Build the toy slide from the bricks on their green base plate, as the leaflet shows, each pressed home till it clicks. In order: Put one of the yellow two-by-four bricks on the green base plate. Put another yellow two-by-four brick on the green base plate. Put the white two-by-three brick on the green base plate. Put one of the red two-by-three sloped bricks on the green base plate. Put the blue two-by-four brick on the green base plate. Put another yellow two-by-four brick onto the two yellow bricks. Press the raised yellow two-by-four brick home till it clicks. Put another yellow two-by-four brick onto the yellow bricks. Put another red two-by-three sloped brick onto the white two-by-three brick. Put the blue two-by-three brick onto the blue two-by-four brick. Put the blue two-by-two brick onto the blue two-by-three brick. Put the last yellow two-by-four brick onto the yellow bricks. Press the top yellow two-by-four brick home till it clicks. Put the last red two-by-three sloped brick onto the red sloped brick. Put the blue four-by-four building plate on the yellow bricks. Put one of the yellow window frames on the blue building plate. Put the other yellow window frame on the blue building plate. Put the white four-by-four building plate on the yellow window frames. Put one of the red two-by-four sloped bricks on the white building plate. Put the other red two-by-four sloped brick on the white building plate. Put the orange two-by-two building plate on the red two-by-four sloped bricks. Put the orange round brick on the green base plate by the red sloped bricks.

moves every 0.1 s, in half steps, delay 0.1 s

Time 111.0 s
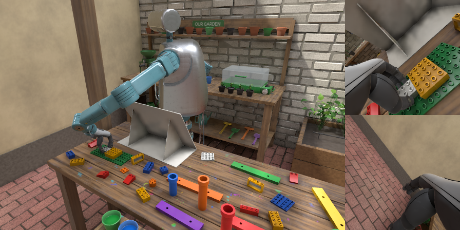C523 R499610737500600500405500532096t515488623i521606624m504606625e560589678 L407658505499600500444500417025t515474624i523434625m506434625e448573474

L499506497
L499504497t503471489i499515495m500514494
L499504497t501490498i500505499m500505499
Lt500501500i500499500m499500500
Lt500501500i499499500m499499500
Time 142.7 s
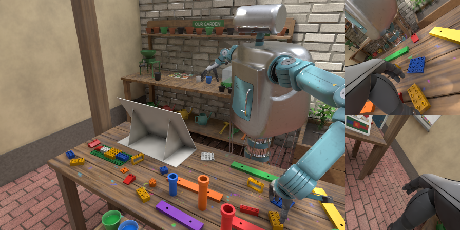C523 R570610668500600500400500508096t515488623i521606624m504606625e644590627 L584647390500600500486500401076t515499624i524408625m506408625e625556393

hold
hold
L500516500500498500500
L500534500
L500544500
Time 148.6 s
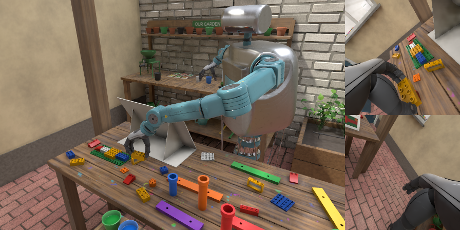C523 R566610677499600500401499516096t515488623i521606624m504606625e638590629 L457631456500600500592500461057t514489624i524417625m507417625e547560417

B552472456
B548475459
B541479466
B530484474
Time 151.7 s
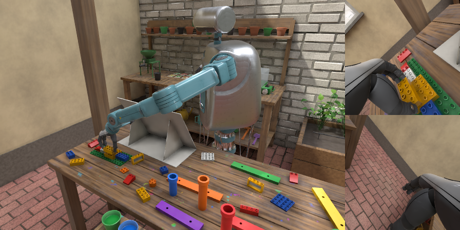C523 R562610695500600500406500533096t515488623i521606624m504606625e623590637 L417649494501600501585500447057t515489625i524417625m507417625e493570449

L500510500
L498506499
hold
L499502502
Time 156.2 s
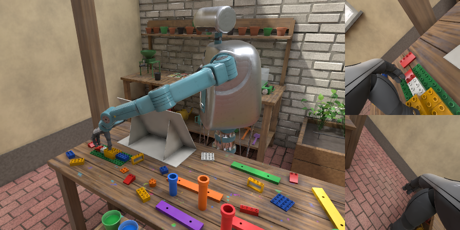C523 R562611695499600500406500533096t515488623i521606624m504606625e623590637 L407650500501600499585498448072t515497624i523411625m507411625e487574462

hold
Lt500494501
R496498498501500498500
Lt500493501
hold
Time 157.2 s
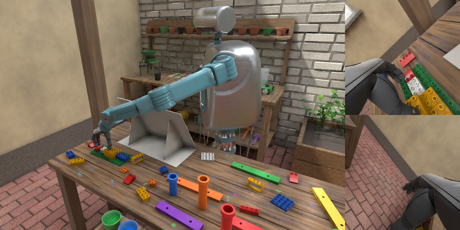C523 R562611695500600500406500533096t515488623i521606624m504606625e623589637 L407649500502600499585498448070t515496624i523411625m507411625e487574462

L501506498
L501488498
L501462498503502504500
L511444483503504504500t500500499e512460456
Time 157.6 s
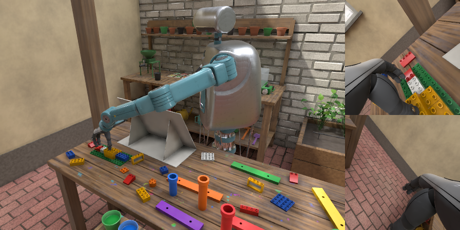C523 R562610695500600500406500533096t515488623i521606624m504606625e623589637 L408649499501600499585499447066t516491625i523411625m507411625e488573460

L534446457502508501500t499504499
L551464432500512500500t499509499i500497500m500497500
L562484420501514498500
L565496415501514498500
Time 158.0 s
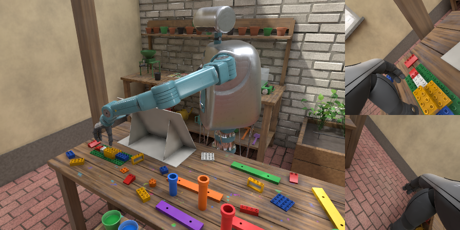C523 R562610695500600500406500533096t515488623i521606624m504606625e623589637 L414638491499600500582500443068t515493624i523410626m507410625e493566447

L568502414501514498500
L567502415500514500500
L565502415500512500500
L565500415500512500500
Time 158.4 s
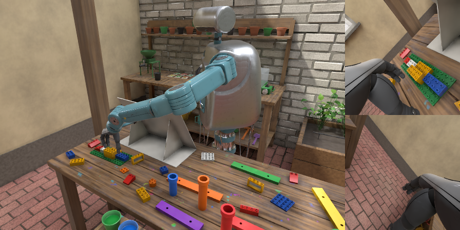C523 R562610695500600500406500533096t515488623i521606624m504606625e623589637 L428638474499600500576500435075t515498624i524408625m507408625e507565432

L566500413501514498500
L566500413499514497500
L565502415499514497500
L565502415500514500500
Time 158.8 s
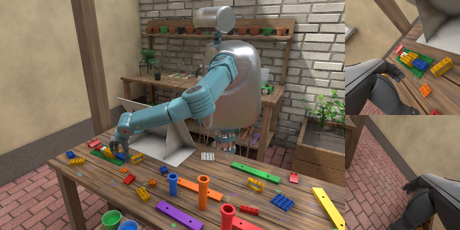C523 R562610695500600500406500533096t515488623i521606624m504606625e623589637 L442638456500600500569500428075t515498624i524408625m507408625e521563423

L566502413500514500500
L566502413500514500500
L563502415500514500500
L558510424498512499500
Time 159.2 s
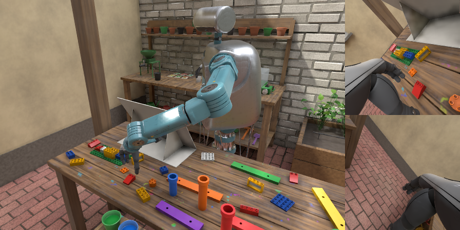C523 R562610695500600500406500533096t515488623i521606624m504606625e623589637 L456638438499600500562501421075t515498624i524408625m507408625e533560418

L547524437498510499500
L534536457499508497500
L516540479501506498500
L505534496
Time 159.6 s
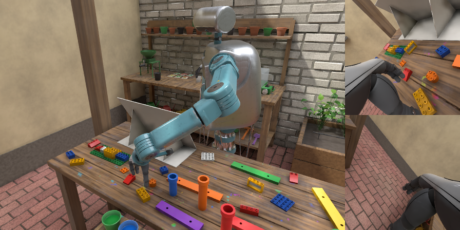C523 R562610695500600500406500533096t515488623i521606624m504606625e623589637 L466642424500600500556500417075t515498624i524408625m507408625e536560417

L500520500
L500510500
hold
hold
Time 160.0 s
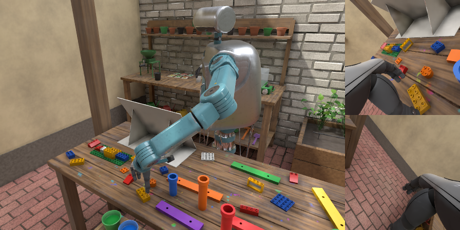C523 R562610695500600500406500533096t515488623i521606624m504606625e623589637 L466647424500600500555500416075t515498624i524408625m507408625e535562418

hold
L500516500
L500534500
L500544500500502500500
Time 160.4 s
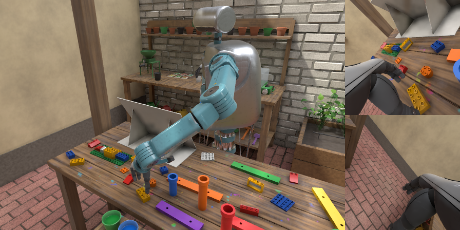C523 R562610695500600500406500533096t515488623i521606624m504606625e623589637 L466648424500600500555500416075t515498624i524408625m507408625e534563418

L501542498
L500534500
L500524500
L500514500
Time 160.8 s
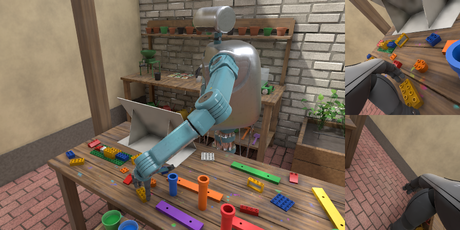C523 R562610695500600500406500533096t515488623i521606624m504606625e623589637 L466657424500600500554500416075t515498624i524408625m507408625e531568420

hold
hold
Lt500496500i500502500m500503500
Lt500493500i500504500m500505500
Li500504500m500505500
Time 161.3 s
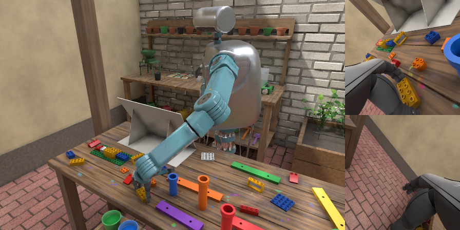C523 R562610695500600500406500533096t515488623i521606624m504606625e623589637 L466658424500600500554500416074t515497624i523408625m507408625e530569420

Lt500494500i500504500m500505500
Lt500495500i500505500m500505500
Lt500495500i500505500m500505500
Lt500500501i500505500m500499500
Lt501485499i500506500m500506499
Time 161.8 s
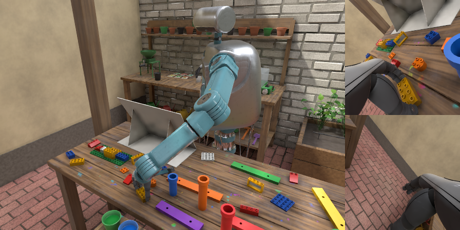C523 R562610695500600500406500533096t515488623i521606624m504606625e623589637 L466658424500600500554500416061t515491624i523415625m507415625e530569420

Lt502469495i499512499m499514497
Lt504457489i499519498m499520496
L500496500m499520495
L499472502500498500500t504459488i499522497m500522495
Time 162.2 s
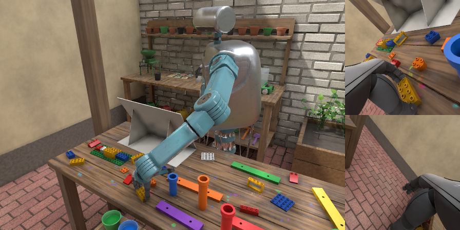C523 R562610695500600500406500533096t515488623i521606624m504606625e623589637 L466658424500600500554500416058t515488624i524416625m506416625e530569420

L495444504500496500500i498522497
L488424519500492500500t503459488
L478420538500488500500
L467430559500488500500
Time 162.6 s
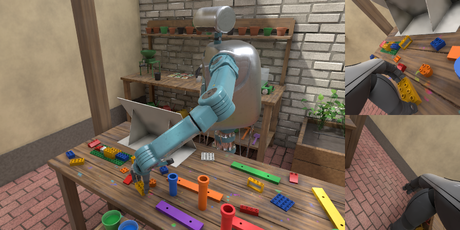C523 R562610695500600500406500533096t515488623i521606624m504606625e623589637 L465648425500600500557500418057t515488624i524416625m507416625e534563418

L456446574500488500500
L448464586500486500500
L445478591502486501500
L446490594502488501500
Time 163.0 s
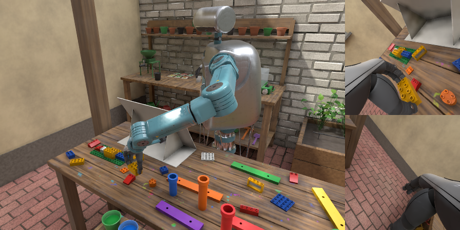C523 R562610695500600500406500533096t515488623i521606624m504606625e623589637 L457637440500600499564499423057t515488624i524416625m507416625e535560417

L446496594502488501500e450510519
L446498594500486500500e442508524
L446498594500486500500e442514528
L448500595500486500500
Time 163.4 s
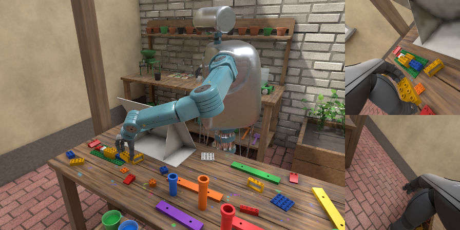C523 R562610695500600500406500533096t515488623i521606624m504606625e623589637 L445635459500600499571500429057t515488624i524416625m507416625e524562421

L446500594502486501500
L444500593502488501500
L445502591500488500500
L448500590500486500500
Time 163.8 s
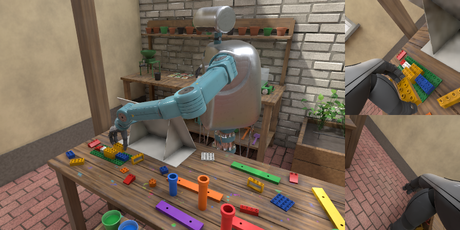C523 R562610695500600500406500533096t515488623i521606624m504606625e623589637 L434635479500600500577500436057t515488624i524416625m507416625e511566429

L449504588500486500500e439508560
L456518574500488500500
L468532556499492502500
L484540530499494502500
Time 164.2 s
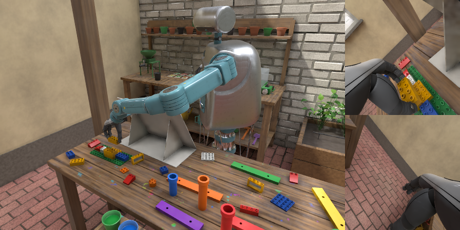C523 R562610695500600500406500533096t515488623i521606624m504606625e623589637 L423637497501600500583499444057t515488624i524416625m507416625e498569442

L494536511
L499526502
L500514500
L498504499
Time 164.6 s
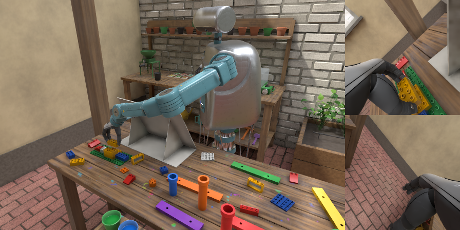C523 R562610695500600500406500533096t515488623i521606624m504606625e623589637 L421644501500600499584500446057t515488624i524416625m507416625e496573447

hold
hold
L502502501503500499500
L504506502
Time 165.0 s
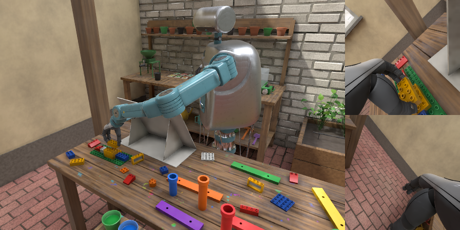C523 R562610695500600500406500533096t515488623i521606624m504606625e623589637 L421644501500600500584500446057t515488624i524416625m507416625e496573447

L503512499503500499500
L503518499
L500520500
L500518500
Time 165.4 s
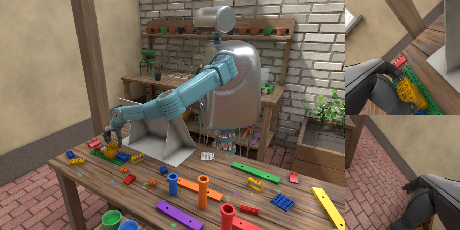C523 R562610695500600500406500533096t515488623i521606624m504606625e623589637 L421647501501600501584500446057t515488624i524416625m507416625e496574447

L498514499
L498512499
L498510499
L500508500
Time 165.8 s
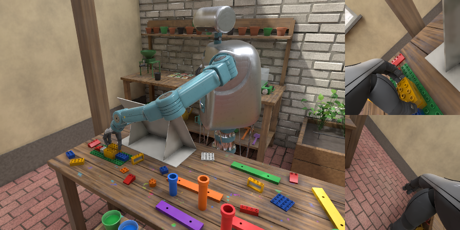C523 R562610695500600500406500533096t515488623i521606624m504606625e623589637 L421650501500600501584500446057t515488624i524416625m507416625e496576448

L500506500
L498502499
L500502500
L501502503
L502502501
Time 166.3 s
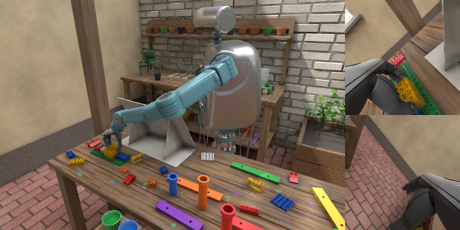C523 R562610695500600500406500533096t515488623i521606624m504606625e623589637 L421651501500600501584500446057t515488624i524416625m507416625e496577449

L503504499
L501510498
L501516498
L501522498
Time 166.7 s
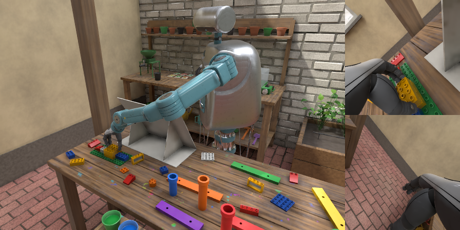C523 R562610695500600500406500533096t515488623i521606624m504606625e623589637 L421651501500600501584501446057t515488624i524416625m507416625e496577449

L504528497
L504528497
hold
hold
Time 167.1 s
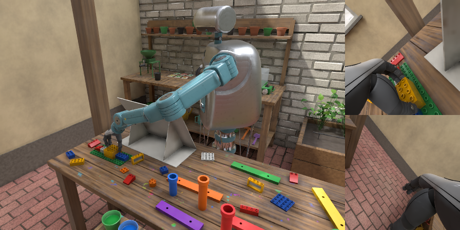C523 R562610695500600500406500533096t515488623i521606624m504606625e623589637 L421652501499600502584501446057t515488624i524416625m507416625e496578449

L505526496496500498500
R496498500 L506528497496500500500
L504528497496500498500
L502528496500500496500
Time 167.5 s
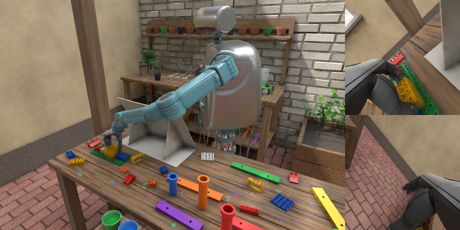C523 R562610695500600500406500533096t515488623i521606624m504606625e623589637 L421652501499600500584501446057t515488624i524416625m507416625e496578449

L502526496503500495500
L503526495505500496500
L505522496501500498500
L505518496496500500500
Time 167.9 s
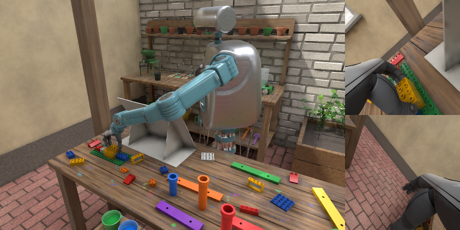C523 R562610695500600500406500533096t515488623i521606624m504606625e623589637 L421652501501600503584501446057t515489624i524417625m507417625e496578450

L505514496
L505510496
L504506497e498494499
L504502497t503468493i499516498m499516497
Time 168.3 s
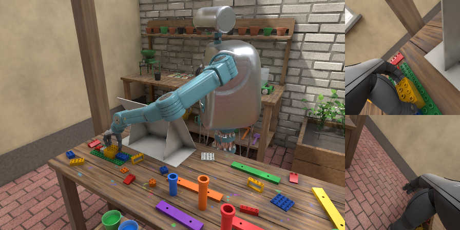C523 R561610695500600500406500533096t515488623i521606624m504606625e623589637 L421652501500600501584501446057t515488624i524416625m507416625e496578449

Lt501489499i500505500m500506499
Lt500501500i500499500m500499500
L501502498t500501500i500499500
Lt500501500i500498500m500499500
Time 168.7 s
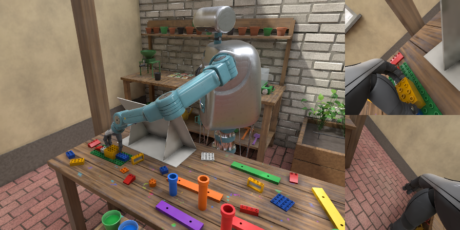C523 R561610695500600500406500533096t515488623i521606624m504606625e623589637 L421652501500600501584500446061t515491624i524415625m507415625e496577449

Lt500501500i500498500m500498500
Lt500506500i500495500m500495500
Lt500508500i500493500m500491500
Lt500505500i500495500m500494500
Lt500501500i500499500m500499500
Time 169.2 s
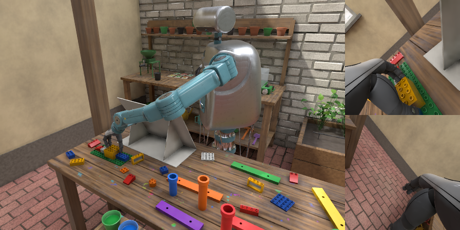C523 R561610695500600500406500533096t515488623i521606624m504606625e623589637 L421652500501600501584500446072t515496624i524409625m507409625e496577449

L500494500i500503500m500503500
L500470500500502500500
L504442497500504500500
L524424488500510500500
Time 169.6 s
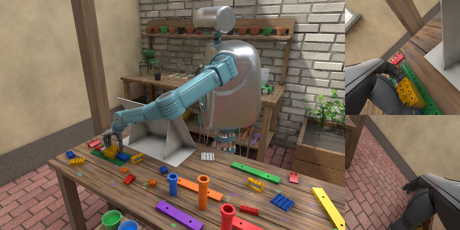C523 R561610695500600500406500533096t515488623i521606624m504606625e623589637 L421650500501600501584500446073t515497624i524410625m507409625e496575448

L547424475500516500500t501496500i500503500m500503500
L572442461500520500500t501491500i500508500m500508500
L590466453501520498500t500487500i500512500m500512500
L599486448501520498500t500499500i500502500m500504500
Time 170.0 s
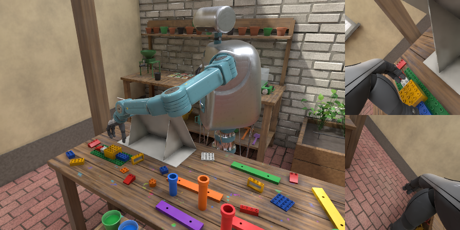C523 R561610695500600500406500533096t515488623i521606624m504606625e623589637 L430635496500600500578500438065t515493624i524414625m507413625e503568437

L602496448501520498500t500490500i499504500m499504500
L603502446501520498500t500499500i500503500
L603502446501520498500t500496500i500505500m500505500
L603502446501522498500t500493499i500504499m500505499
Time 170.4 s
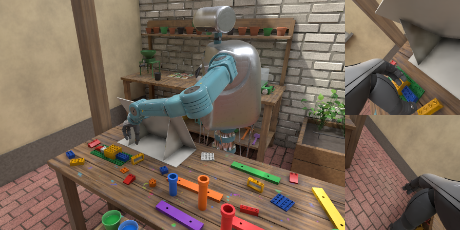C523 R561610695500600500406500533096t515488623i521606624m504606625e623589637 L451633485500600501569500427049t515484624i523421625m506420625e520564424

L602502448500522500500t502477495i499511498m500511497
L602502448500520500500t500497500i500502500m500502500
L601502445499520497500t500507501i500497501m500498501
L601502445499520497500t499512502
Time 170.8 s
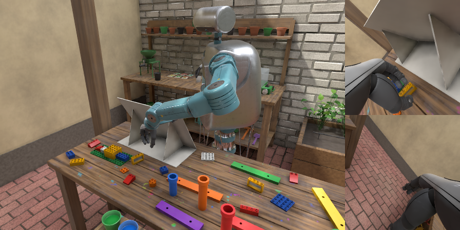C523 R561610695500600500406500533096t515488623i521606624m504606625e623589637 L472633474499600501557501418027t516471622i523429624m506428623e539557416

L600502447501520498500e586464491
L597502449500520500500
L590508453500520500500
L574528462498518499500
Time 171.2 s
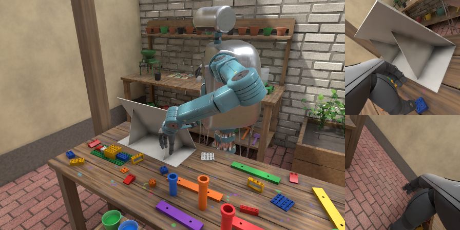C523 R561610695500600500406500533096t515488623i521606624m504606625e623589637 L493634463500600500545501411043t515482624i523424625m506424625e557549414

R500500500 L548540473500514500500
L524532485
hold
L501502498498502499500
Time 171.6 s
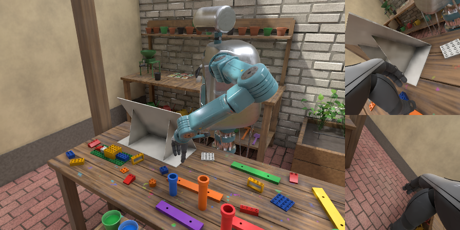C523 R561610695500600500406500533096t515488623i521606624m504606625e623589637 L505640457500600501536501407044t515482624i523424625m506424625e563547415

L500500500
hold
hold
B498500503
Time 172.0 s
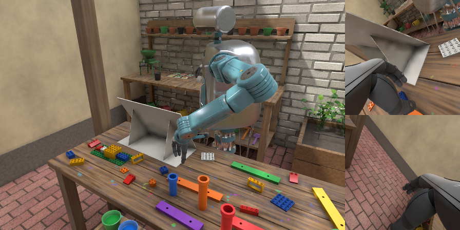C523 R561610695500600500406500533096t515488623i521606624m504606625e623589637 L505640457500600500535500406044t515482624i523424625m506424625e562547415

B495500511
B492500522
B487500533
B483499544
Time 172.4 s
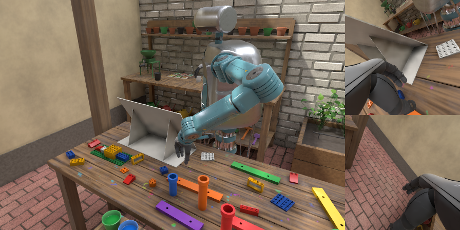C523 R558610695500600500404500530096t515488623i521606624m504606625e622589638 L510640454500600500538500408044t515482624i523424625m506424625e569547414

B479499554
B476499562
B474498568
B472498573
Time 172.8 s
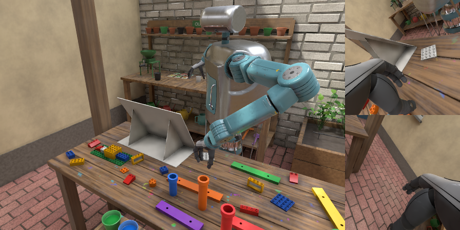C523 R545610690500600500401500514096t515488623i521606624m504606625e616589644 L534640445500600500552500415044t515482624i523424625m506424625e598547415

B471498576
B470498577
B470497577
B471497575
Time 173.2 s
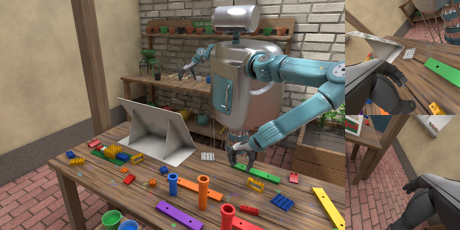C523 R526610680500600500400500491096t515488623i521606624m504606625e606589652 L571640439500600500570500429044t515482624i523424625m506424625e641547424

B473498571
B476499565
B478499557
B481499548
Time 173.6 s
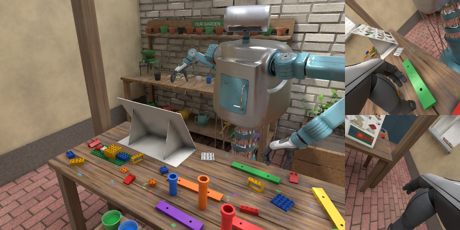C523 R511610667500600500405500470096t515488623i521606624m504606625e595589656 L607640441500600500584500446044t515482624i523424625m506424625e678547442

B485499539
B490499528
B494500516
hold
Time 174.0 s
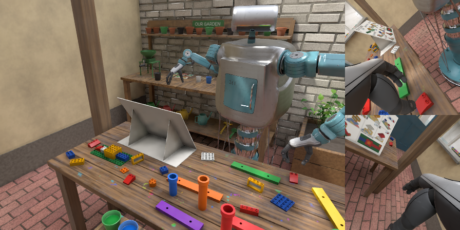C523 R504610658500600500409500459096t515488623i521606624m504606625e588589658 L627640446500600500590500457044t515482624i523424625m506424625e697547455

hold
hold
hold
hold
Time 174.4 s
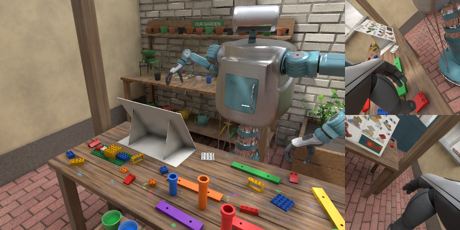C523 R503610657500600500409500458096t515488623i521606624m504606625e588589658 L628640446500600500590500457044t515482624i523424625m506424625e699547456

L499516498
L496530495
L496534495
L499528498
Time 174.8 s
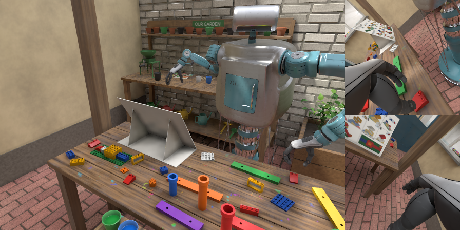C523 R503610657500600500409500458096t515488623i521606624m504606625e588589658 L628643446500600500590500457044t515482624i523424625m506424625e697548455

L501518502
L500510500
hold
hold
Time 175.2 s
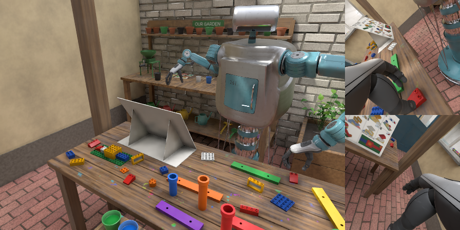C523 R503610657500600500409500458096t515488623i521606624m504606625e588589658 L628647446500600500590500457044t515482624i523424625m506424625e696550452

hold
L500518500
L498536501
L498544501
